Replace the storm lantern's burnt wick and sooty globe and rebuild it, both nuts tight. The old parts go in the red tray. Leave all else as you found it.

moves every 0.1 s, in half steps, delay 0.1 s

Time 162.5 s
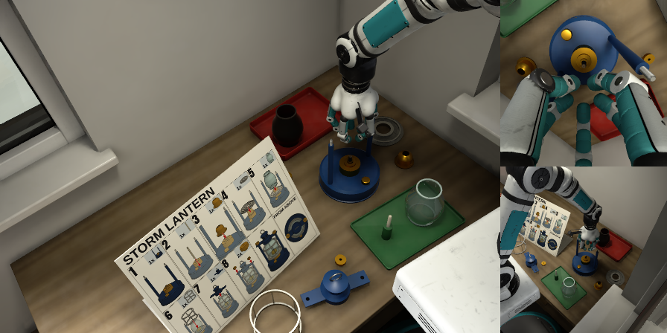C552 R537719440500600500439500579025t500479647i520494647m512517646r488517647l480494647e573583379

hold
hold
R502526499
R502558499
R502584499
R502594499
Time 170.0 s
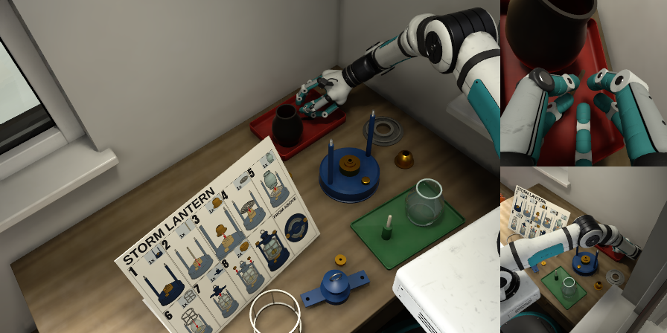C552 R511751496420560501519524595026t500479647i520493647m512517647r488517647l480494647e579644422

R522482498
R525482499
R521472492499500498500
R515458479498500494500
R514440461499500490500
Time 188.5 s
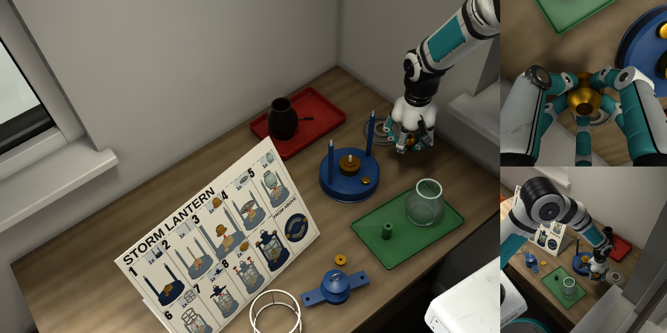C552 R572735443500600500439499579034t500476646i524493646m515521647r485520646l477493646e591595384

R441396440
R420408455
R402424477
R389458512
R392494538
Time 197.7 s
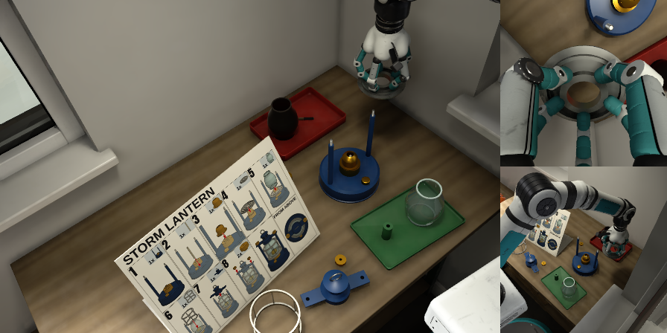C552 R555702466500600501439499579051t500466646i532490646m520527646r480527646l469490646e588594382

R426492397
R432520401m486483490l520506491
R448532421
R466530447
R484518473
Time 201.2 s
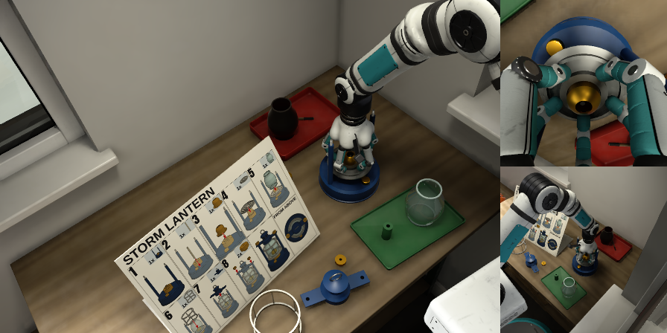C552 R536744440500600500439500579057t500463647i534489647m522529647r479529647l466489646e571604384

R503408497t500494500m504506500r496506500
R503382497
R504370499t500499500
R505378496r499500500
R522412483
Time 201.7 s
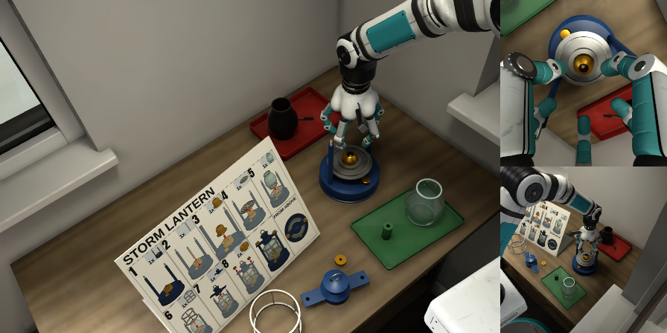C552 R536716440500600501439499579071t500456647i542487647m526535647r475536647l458487647e578590373

R543452469
R570496448
R592528431
R601548425
R599556425
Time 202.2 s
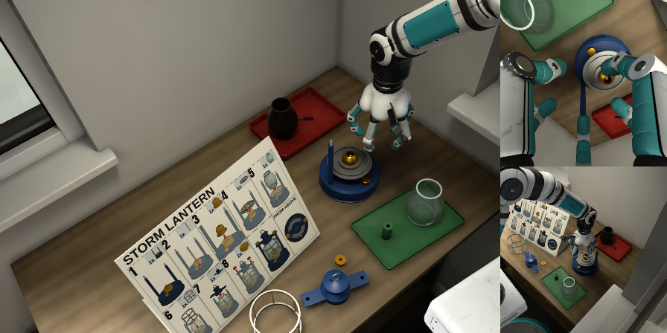C552 R553711427500600500439499579071t500456647i542487647m526535647r474535647l458487647e587580362

R596560428
R591560432
R573548443
R553534460
R529516479
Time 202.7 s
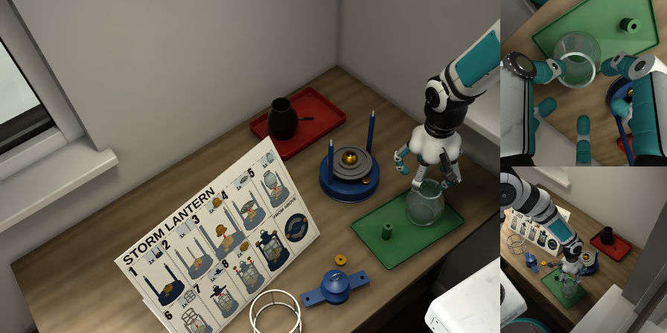C552 R576726409499600500439500579071t500456647i542487647m526535647r474535647l458487647e594577359

R510504493
hold
hold
R499522498
R498544499
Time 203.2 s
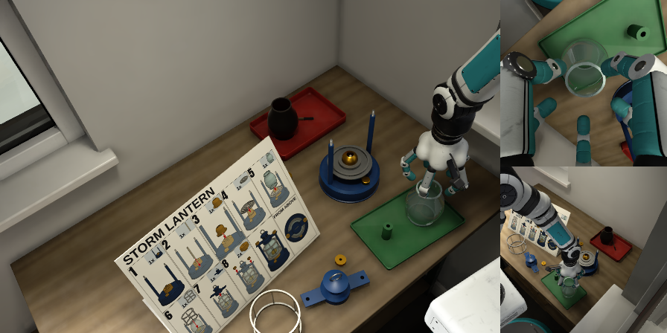C552 R578728408500600500439500579071t500456647i542487647m526535647r474535647l458487647e595577360

R498546499
R500536500
R502520499
hold
hold
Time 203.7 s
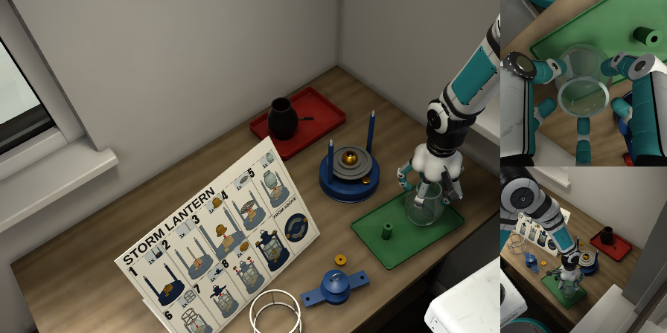C552 R577738408500600500439500579071t500456647i542487647m526535647r474535647l458487647e592582369

Rt500502500i498500500m499498500r501499500l502500500
Rt500505500i495501500m497496500r503496500l505502500
Rt500509500i492502500m495493500r505493500l508503500
Rt500510500i490503500m493491500r507491500l510503500
Rt500511500i489504500m493491500r507490500l511503500
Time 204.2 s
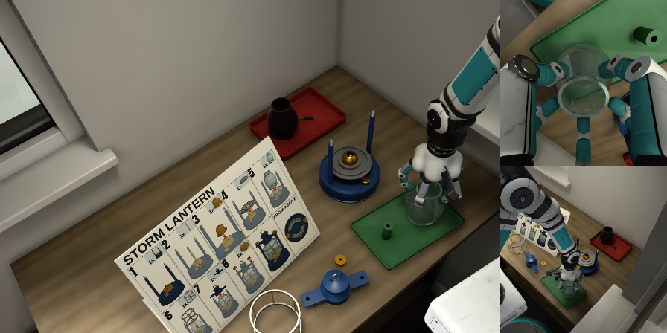C552 R577738408500600500439500579060t500463647i537488647m523531647r477531647l464488647e592582369

Rt500503499i496502499m497496499r503497499l504501499
Rt500507497i490503496m494492496r506492496l508503497
Rt500512494i484505492m490486492r510486492l515505493
Ri482506492m489485492r511485492l516506493
Rt500512495
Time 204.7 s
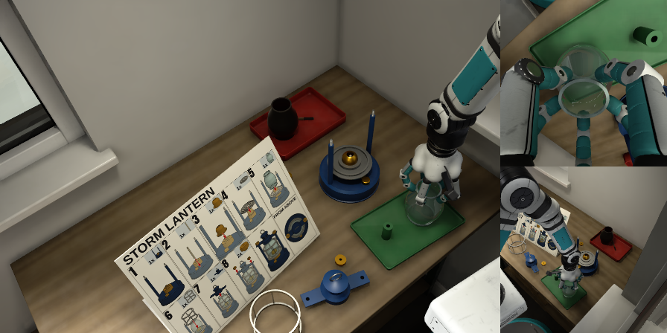C552 R577738408500600500439500579052t500466647i533489646m520527647r480528647l468490646e592582369

hold
Ri483505493
Rm490486493
R501494498
R501476498
R500456500
R485440513
R464430527
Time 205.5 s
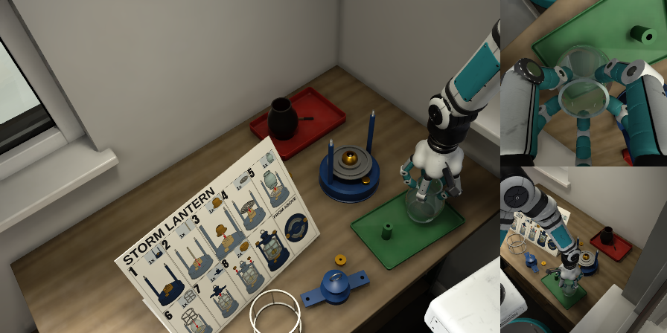C552 R577733408500600500439500579051t500467646i532490646m520527646r480527646l468490646e593580364

R442428544
R427430557
R419436565
R414446569
R410458570
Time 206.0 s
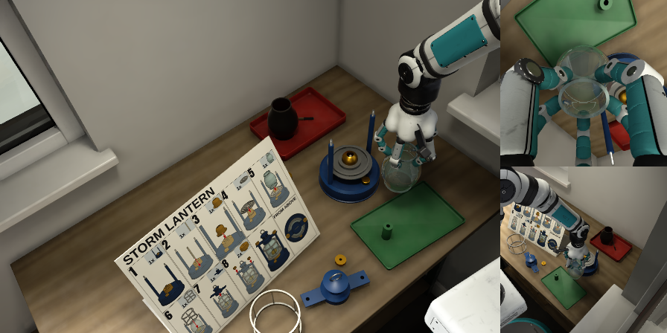C552 R560715421500600500439500579051t500467646i532490646m520527646r480527646l468490646e591577359

R412470569
R422490562
R437510550
R466524527
R490528509
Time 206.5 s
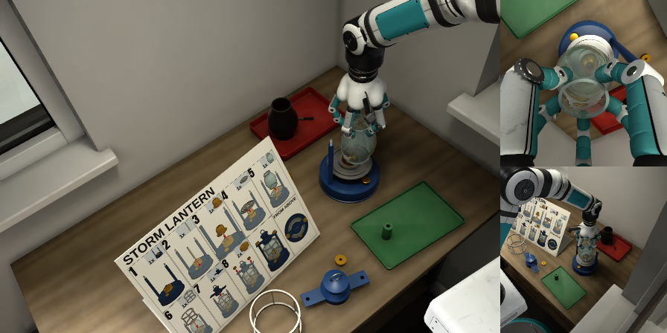C552 R538710438501600499439501579051t500467646i532490646m520527646r480527646l468490646e581586369

R502518499
Ri483504493m491486493l515506493
hold
hold
hold
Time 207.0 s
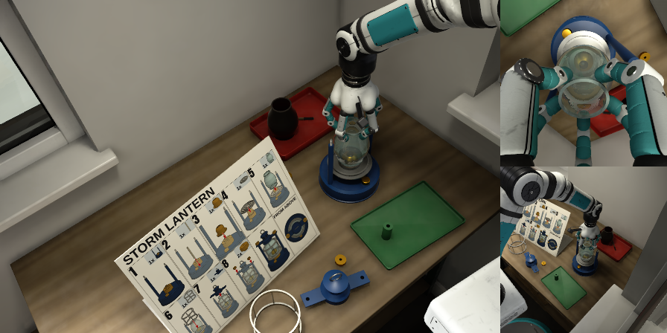C552 R536714439500600500439500579051t500466646i532489646m520527646r480527646l469490646e579588371

hold
hold
R504498501
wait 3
R502500499
R502506501498500501500
R502514501
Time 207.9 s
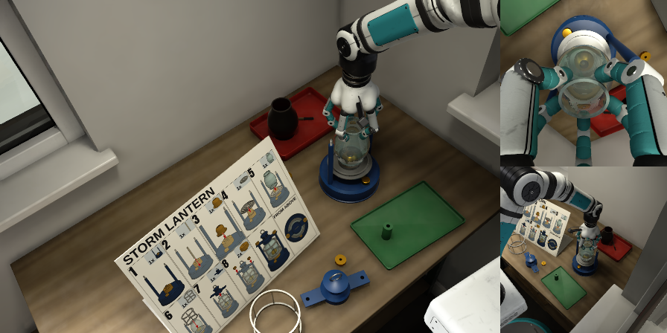C552 R536715440500600500439500579051t500466646i532489646m520527646r480528646l469490646e579589372

R504520499
R504520499500500500500
R502518499
R502508499
hold
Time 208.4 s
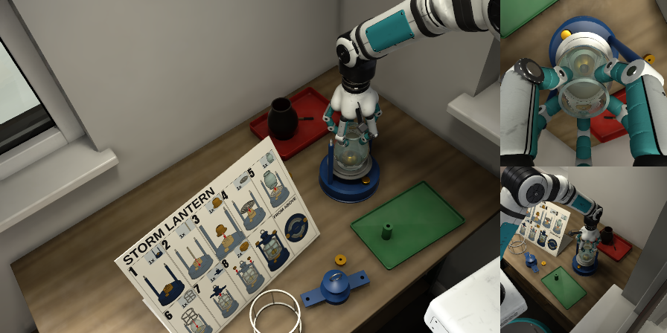C552 R537720440500600499439501579051t500466646i532489646m520527646r480528646l469490646e577591374

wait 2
Rt500506498i491502497m495493497r505493497l508503497
Rt500499500i499500500m500499500r500499500l501500500
Ri501500500m500501500r500501500l499500500
Rm500501500r500501500
R502500499t500500499m500501500r500501500l499500500
Rt500499500i501500500r499501500
Rt500495500i504498500m503504500r497504500l495499500
Rt500493500i506498500m503505500r496504500l493498500
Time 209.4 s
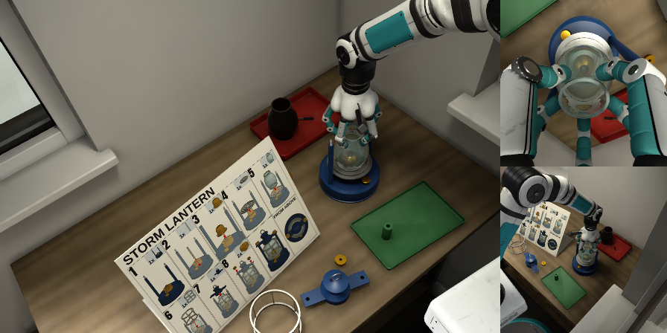C552 R536720440500600499439501579056t500464646i535489647m521529647r479529647l467489646e577591374

Rt500495500i504499500r497503500l495498500
Rt500498500
R504484499t500498500i502500500m502502500r499502500l498499500
R504460499t500495500i505498500m503505500r497505500l495498500
R503434497t500492500i508497500m505507500r495507500l491497500
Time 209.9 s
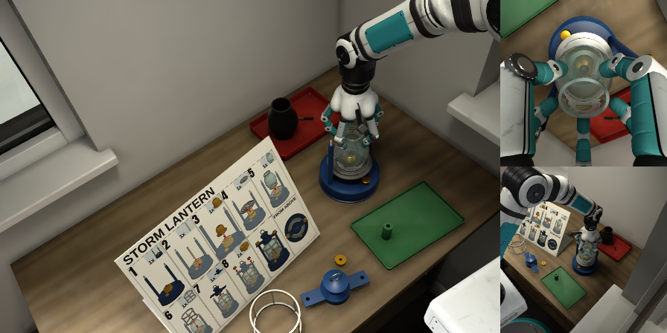C552 R536719440500600499439501579067t500458646i540487647m525534647r476533647l461487646e577591374

R500416494t500490500i510497500m506509500r493509500l489497500
R488424472t500489500i511497500m507509500r493510500l489497500
R469450438t500489500i512496500m507510500r493510500l489497500
R454480407t500488500i512496500m507510500r493510500l489496500
R445500389t500488500i512496500m507510500r493510500l488496500
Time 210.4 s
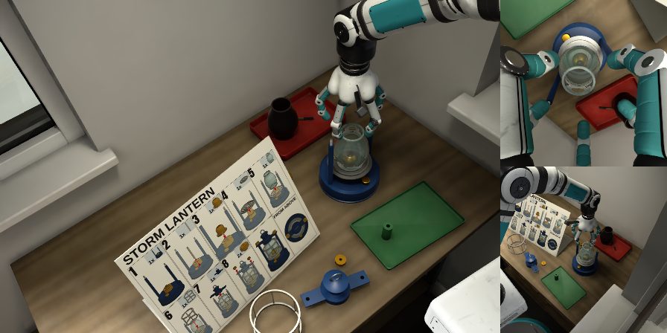C552 R533702433500600499439500579096t500444646i553483647m533545647r467545647l447483647e581583363

R441516384
R443526383
R444532385
R444536387
R444540387
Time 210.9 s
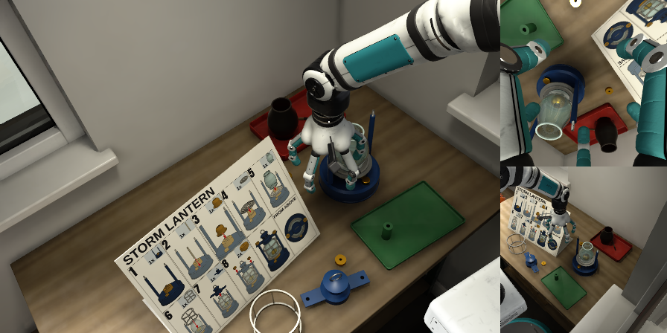C552 R517707402500600500439500579119t500432646i564479647m539554647r460555647l436479647e576579351

R446544387
R445548389501500502500
R445552391
R448554392
R448558394
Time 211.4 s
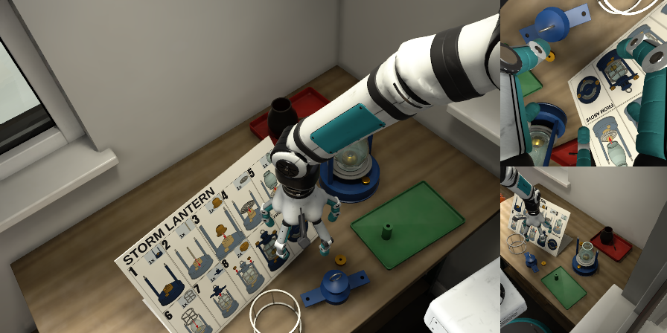C552 R501720372500600500439500579119t500432646i564479647m540555647r460555647l436479647e564582343

R449562398
R451564402
R459560418
R473548443
R487532470
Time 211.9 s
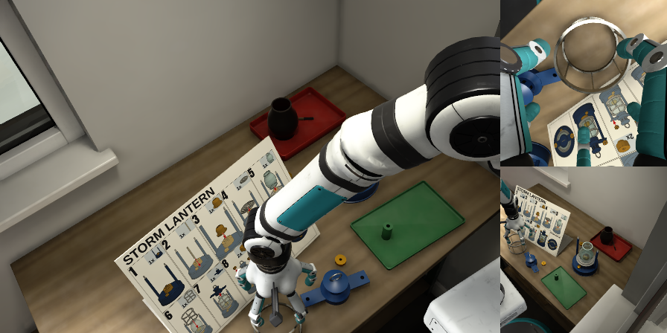C552 R487737345501600500439500579119t500432646i564479647m540555647r460555647l436479647e548593334

R497512488
hold
R502498499500500500500
hold
hold
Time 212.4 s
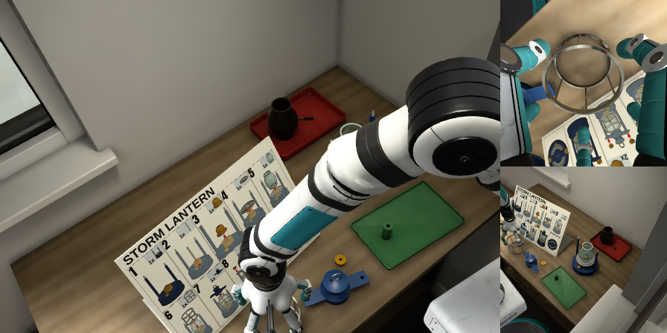C552 R485741341500600500439500579119t500432646i564479647m540555647r460555647l436479647e545595333

R502512499
R502526499
R502528499
R502522499
R504512499
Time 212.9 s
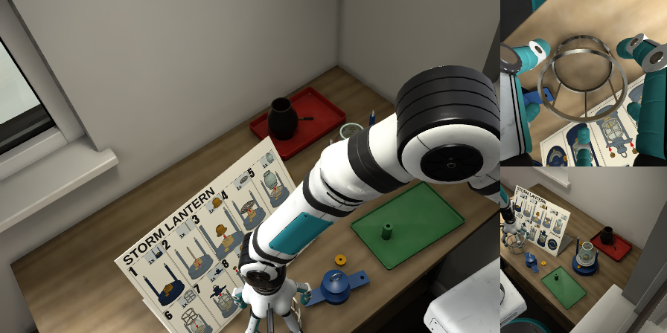C552 R485745341500600500439500579119t500432646i564479647m540555647r460555647l436479647e542598333

hold
hold
Rt500507500i498501500m499498500r501498500l503501500
Rt500510500i494502500m497495500r504495500l507502500
Rt500513500i491503500m495493500r506492500l510503500
Ri489503500m493491500r507491500l511504500
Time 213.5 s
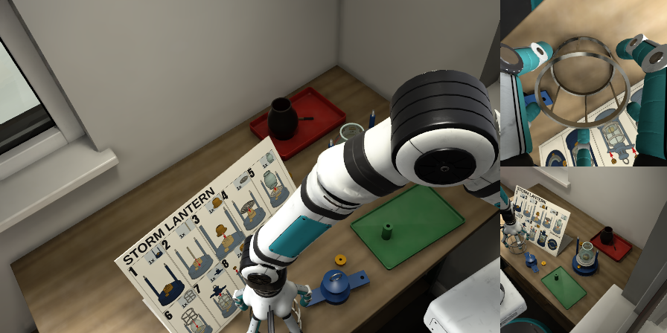C552 R485747341500600500439500579113t500437647i563480647m539553647r461553647l438480647e541599333

Ri491503500m494492500r506492500l505502500
Rt500492500i500500499m500500499r500499500l501500500
Rt500497500i495502500m497496500r503495500l506502500
Rt500504500i489504499m493491499r507490499l513505499
Rt500510499i483506498m489486498r511486498l518506498
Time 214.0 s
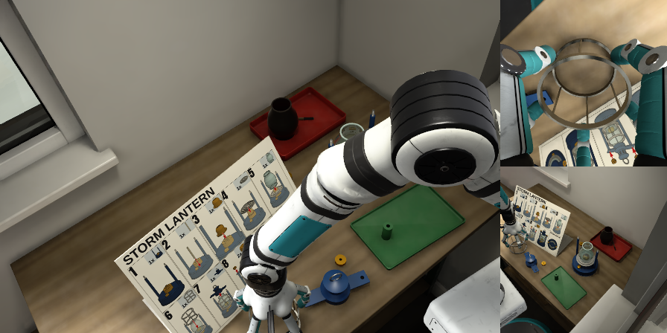C552 R485747341500600500439500579106t500438647i557481647m536549647r464549647l444481647e541599333

hold
Ri483506498r510487498
hold
Rl516507498
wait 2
R502474499
R505448503
R515424523
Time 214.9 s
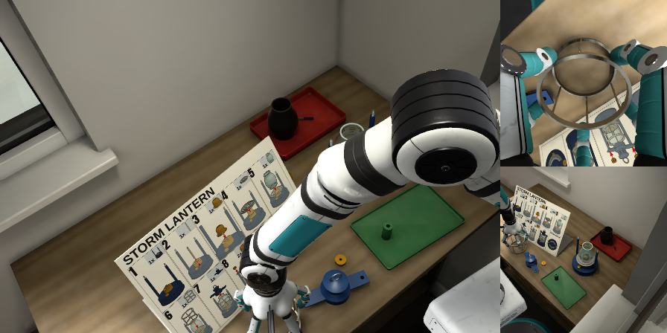C552 R485746341500600500439500579101t500441646i556481647m535547647r465547647l445481647e542598333

R526412545
R535404563
R540402574
R544404579
R547410582
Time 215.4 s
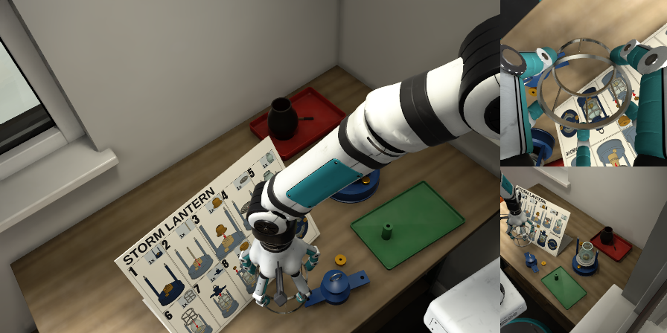C552 R492722354500600500439500579101t500441646i556481647m535547647r465547647l445481647e559584336

R549416588
R550420592
R553426595
R554432599
R556440605
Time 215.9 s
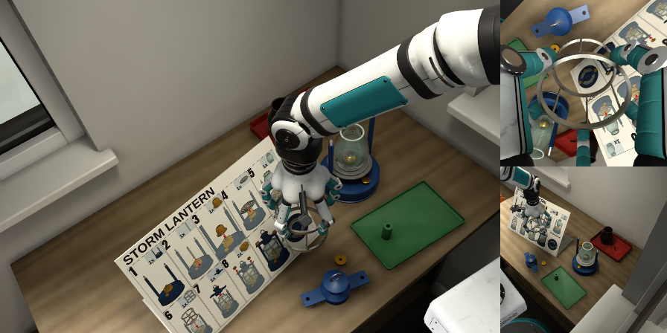C552 R505700378500600500439500579101t500441646i556481647m535547647r465547647l445481647e577575340

R559448608
R559456610
R560466612
R562478613
R563488615
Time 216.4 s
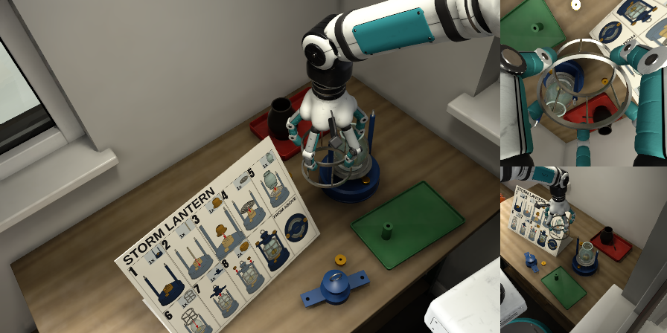C552 R520687408500600500439500579101t500441646i556481647m535547647r465547647l445481647e585574346

R562502611
R557514604
R545518583
R533518557
R519510528
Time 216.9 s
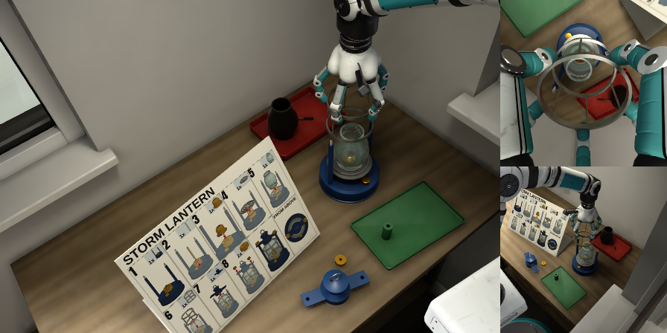C552 R535688436500600499439501579101t500441646i556481647m535547647r465547647l445481647e585579360

Rr510488498l516508497
hold
hold
hold
R502500499
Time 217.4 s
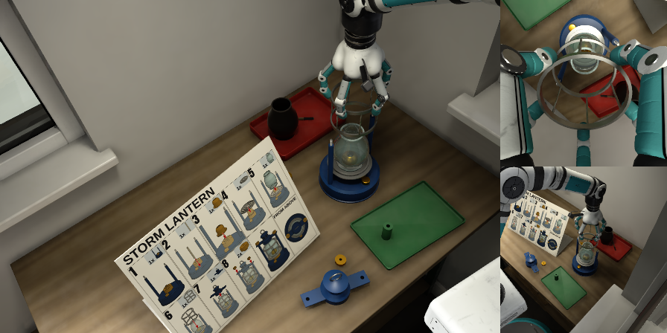C552 R537690440500600500439500579101t500442646i556481647m535547647r466547647l445482647e585581362

hold
R502500499
hold
hold
hold
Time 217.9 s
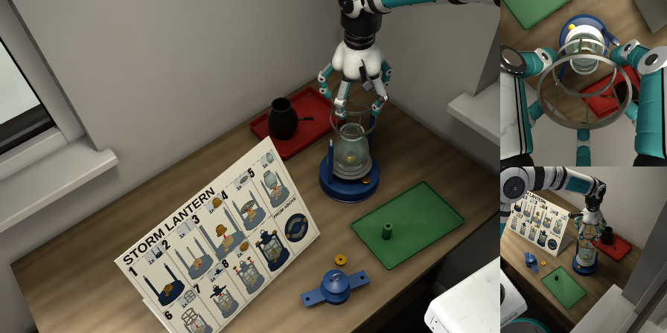C552 R537690440500600500439500579101t500442646i556481647m535547647r466547647l445482646e584581362

R501518498
R501544498
R502576499500502500500
R502598499
R504608499501500502500
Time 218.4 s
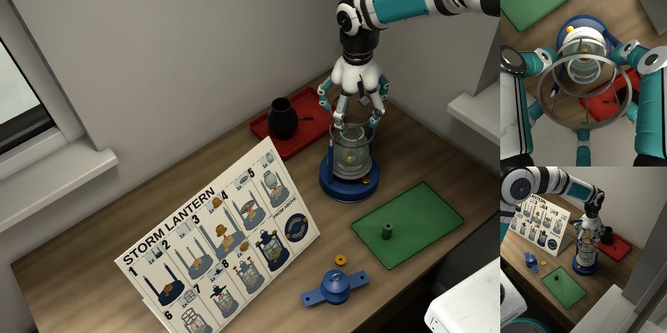C552 R536703440501600500440500580101t500442646i556481647m535547647r466547647l445482646e582583366

R504606499
R504586499
R502562499
R502538499
R504524499
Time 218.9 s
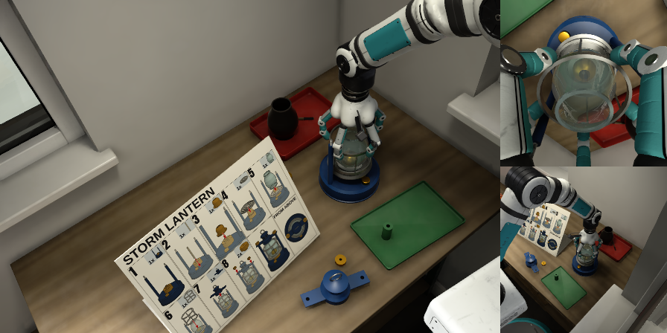C552 R537726440500600500440500580101t500442646i556481647m535547647r466547647l445482646e576593376

R503510497
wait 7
Rt500503500i492504500m495494500r505494500l508503500
Rt500501500i500500501m500500501r500500501l500500501
Rt500499500i501500500m500501500r500501500l499500500
hold
Rt500499500i500500499m500500499r500500499l499500500
Rt500498500i501500500m501501500r499501500l499500500
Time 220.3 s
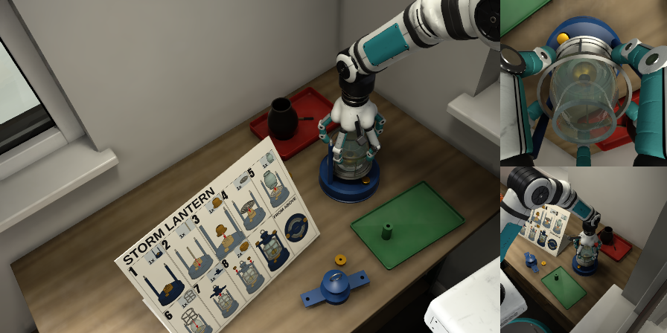C552 R537729439500600500440500580105t500440646i558481647m536549647r464549647l443481647e575595377

Rt500494500i505498500m503504500r497504500l495498500
Rt500495500m503504500r497504500
Ri503499500m501503500l496499500
Rm500501500r499501500
R502488499
R502470499
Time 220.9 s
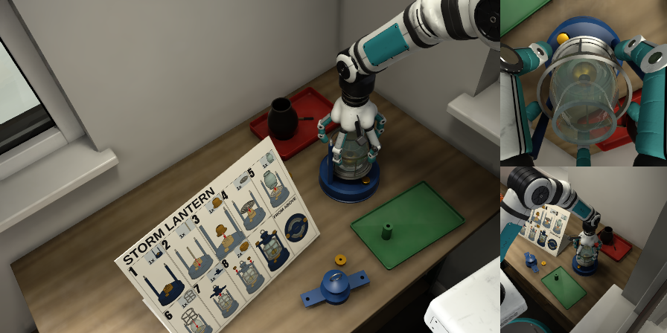C552 R537728439500600500440500580114t500435647i562479647m538553647r462552647l439480647e575595377

R504446499
R504422499
R504410499t500504500i497501500m498497500r502497500l503501500
R501412496t500508500i494502500m496495500r504495500l506502500
R498430480500502500500t500511500i491503500m494492500r506492500l509503500
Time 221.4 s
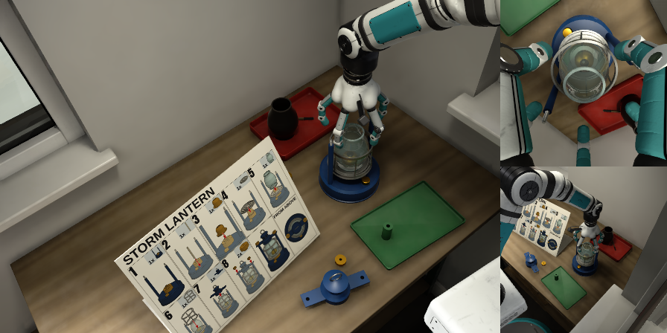C552 R537710439500600501440499580111t500437647i561480647m538552647r462551647l440480647e579587370

R493456454499504498500t500509500i489504500m493491500r507491500l511504500
R487482429499506498500t500509500i489504500m493490500r507490500l511504500
R481504408498508501500t500509500i489504500m493490500r507490500l511504500
R479522400498508501500t500510500i489504500m493490500r507490500l511504500
R481534399500510500500t500510500i495502500m497496500r503496500l505502500
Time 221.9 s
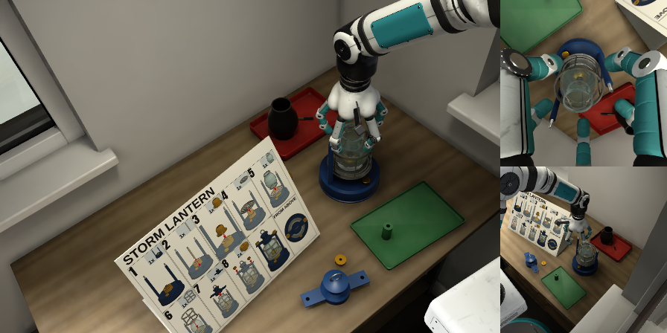C552 R533704422500600500444500583080t500452647i546485647m528538647r472538647l455485647e582580359

R482540401500512500500t500505500i495502500m497496500r503496500l505502500
R482544401498512501500t500501500
R483548405499512502500t500503499i492503498m495493498r505493498l508502498
R483552407499512502500t500502500i498500500m499499500r501499500l502500500
R484554409498512501500t500503499i496501499m498497499r502497499l504501499
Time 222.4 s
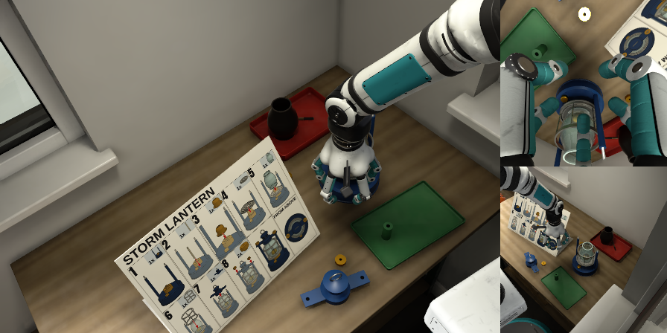C552 R527716396500600501454500589063t500459646i537488646m523531646r477531646l463488646e579578351

R482558409500512500500t500500501i501499501m501502501r499502501l498499501
R482560411500510500500
R485562415499510502500
R485564421499510502500i501500500
R487564429498508501500
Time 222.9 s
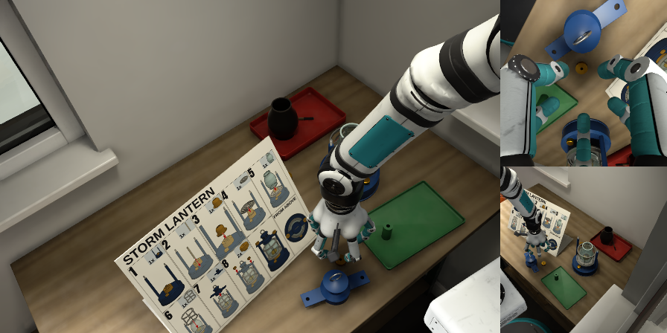C552 R521733372500600501463500593064t500460647i537488647m523532647r477532647l462488647e568582347

R489556443
R495542462501502502500
R498526480501502502500
hold
hold
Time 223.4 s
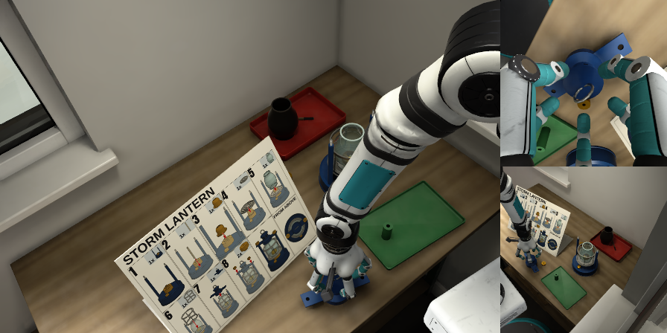C552 R519746360500600501467500594064t500460647i538488647m523532647r477532647l462488647e556589345

hold
hold
R502524499
R502548499
R502550499
